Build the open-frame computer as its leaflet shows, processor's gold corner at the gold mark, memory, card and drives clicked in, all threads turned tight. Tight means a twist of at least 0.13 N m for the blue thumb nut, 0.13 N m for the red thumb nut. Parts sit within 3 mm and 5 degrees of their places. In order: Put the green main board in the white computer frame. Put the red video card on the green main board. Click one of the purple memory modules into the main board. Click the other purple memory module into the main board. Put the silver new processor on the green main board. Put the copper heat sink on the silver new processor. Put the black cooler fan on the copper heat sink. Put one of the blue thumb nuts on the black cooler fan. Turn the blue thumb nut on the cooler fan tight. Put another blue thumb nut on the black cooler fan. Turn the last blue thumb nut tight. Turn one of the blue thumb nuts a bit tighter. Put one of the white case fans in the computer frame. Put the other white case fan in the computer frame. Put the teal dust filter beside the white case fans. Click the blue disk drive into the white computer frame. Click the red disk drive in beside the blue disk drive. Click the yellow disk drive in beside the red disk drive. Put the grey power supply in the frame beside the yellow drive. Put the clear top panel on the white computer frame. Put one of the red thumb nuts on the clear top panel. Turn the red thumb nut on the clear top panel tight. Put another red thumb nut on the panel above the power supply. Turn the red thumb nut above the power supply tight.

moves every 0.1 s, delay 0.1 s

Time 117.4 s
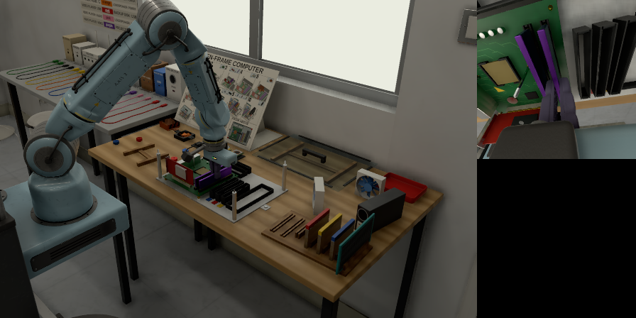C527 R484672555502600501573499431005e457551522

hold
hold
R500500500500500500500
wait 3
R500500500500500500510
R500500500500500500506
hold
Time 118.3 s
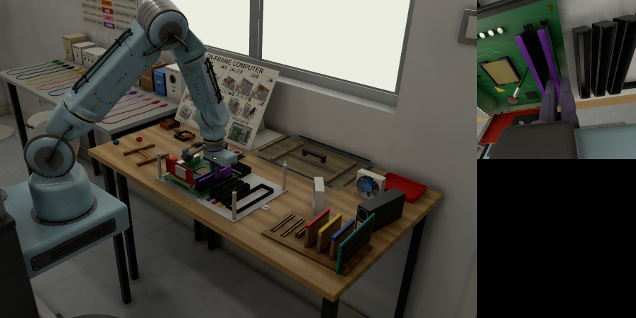C527 R484672555502600501573500431013e457551521

hold
hold
R499501500499500500500
R499497500499500501500
R499488501
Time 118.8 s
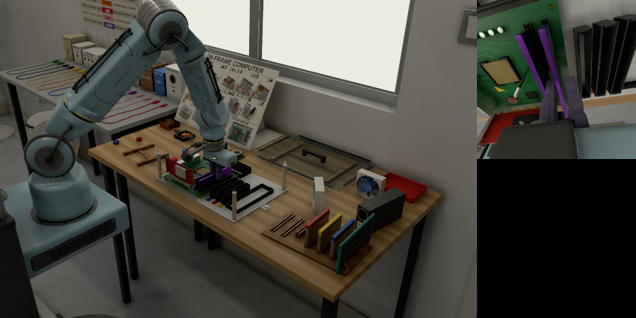C527 R483671555501600500573499431012e457550522

R500478502500499500500
R500470507500498500500
R500470518500495500500
R501477537500487500500
R501484554500479500534
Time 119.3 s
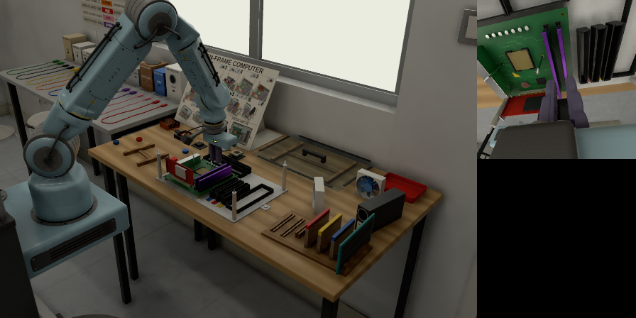C527 R483657564501600500579499439012e451545520

R501490561500474500500
R500492561500471500500
R501492561500469500500
R501492562500468500500
R501492561500470500500e510527532
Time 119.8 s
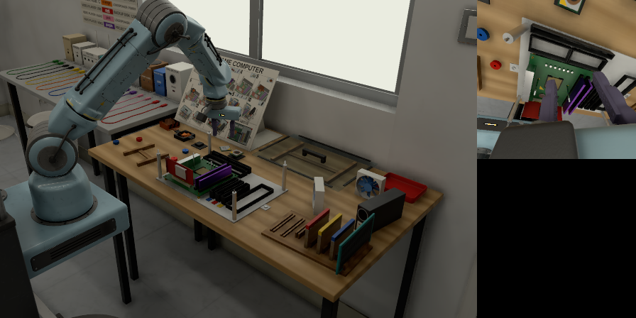C527 R484652597501600500599499489046e455555536

R501494560500474500500
R501499554500479500500
R500508544500485500500
R500522522501493500500
R501532506501498500500
